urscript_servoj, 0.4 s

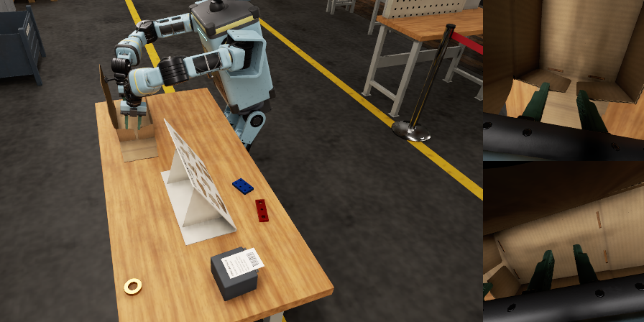R joints 96 15 -97 77 -97 72 -112, 528 -33 892, 6 11 -99, -8 -99 -11, 31. L joints 112 27 -122 95 83 -56 -25, 515 148 884, 17 -2 -99, -98 10 -17, 43. Torso joints 480. Base. Camera 532 1650 1810, -28 -74 -62, -94 33 3
servoj([1.6818, 0.2684, -1.6891, 1.3499, -1.6987, 1.2526, -1.9579]) # right
rq_move(184) # right
servoj([1.9563, 0.4767, -2.1226, 1.6524, 1.4516, -0.9818, -0.4424]) # left
rq_move(155) # left
set_torso([0.480])
set_base([0.000, 0.000, 0.0000])

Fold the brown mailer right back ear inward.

servoj([1.6154, 0.6262, -1.5907, 1.5755, -1.6581, 1.0570, -2.0120]) # right
rq_move(235) # right
servoj([1.9207, 0.4598, -2.1276, 1.6015, 1.4764, -0.9747, -0.4833]) # left
rq_move(148) # left
set_torso([0.479])
set_base([0.000, 0.000, -0.0001])
